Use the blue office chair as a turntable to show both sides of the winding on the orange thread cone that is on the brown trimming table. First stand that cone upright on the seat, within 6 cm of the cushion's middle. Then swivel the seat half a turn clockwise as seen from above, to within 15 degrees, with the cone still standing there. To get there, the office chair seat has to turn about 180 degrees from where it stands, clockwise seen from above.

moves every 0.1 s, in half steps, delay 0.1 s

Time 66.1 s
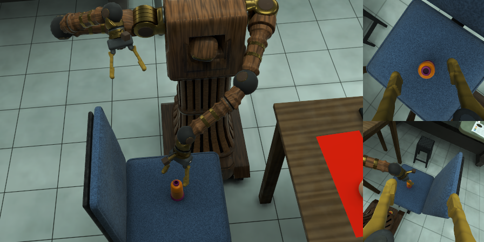C554 R441783506522566428404502472100e371786577 L477888459476591466418500557090e547809521

R499452504e502434494 L502448507e484468510
R499444504e502434494 L502448507e487470510
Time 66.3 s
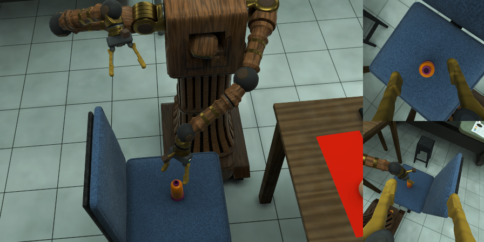C554 R441780506522567429404502472100e371782577 L477884459476591466418500557090e547805521

R499442504e502436494 L504448508e487470510
R499440504e502432494 L502446510e487468510
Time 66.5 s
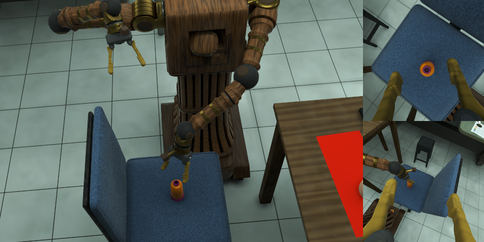C554 R441777506522568430404502472100e371778577 L477881459476591466418500557090e547801521

R501442506e502432494 L504446508e485468511
R501448506e504428493 L504442508e487464510
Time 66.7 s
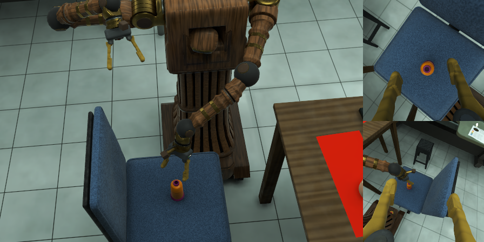C554 R441772506522567429404502472100e371774577 L477877459476591466418500557090e547797521

R501444506e502428494 L502442507e487464510
R499452504e502432491 L504446508e485468509
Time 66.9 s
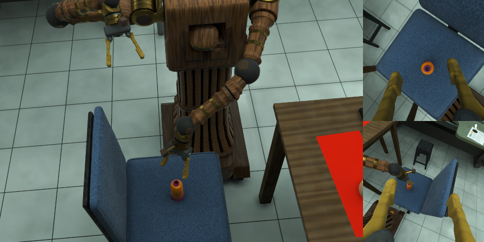C554 R441767506522566428404502472100e371770577 L477873459476591466418500557090e547793521

R499452504e502434491 L504448508e484472510
R499444504e502430494 L501444508e487468510
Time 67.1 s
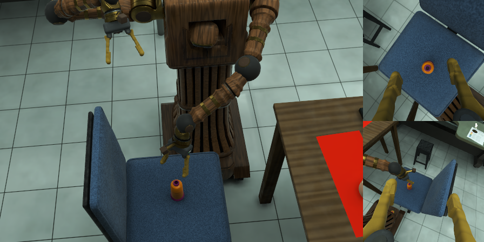C554 R441764506522566429404502472100e371767577 L477869459476591466418500557090e547789521

R501452506e502432491 L502446510e485470511
R502446504e502428491 L504442508e485466509
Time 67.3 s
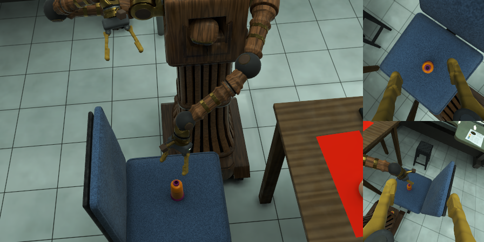C554 R441760506522566429404502472100e371763577 L477865459476591466418500557090e547786521

R499448504e502430491 L504444508e484468510
R499444504e502428491 L504444508e484466510
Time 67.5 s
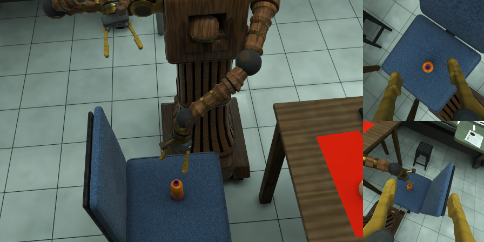C554 R441756506522566429404502472100e371759577 L477861459476591466418500557090e547782521

R499444504e502428491 L502442510e484466510
R501446506e502428491 L502444510e483466512
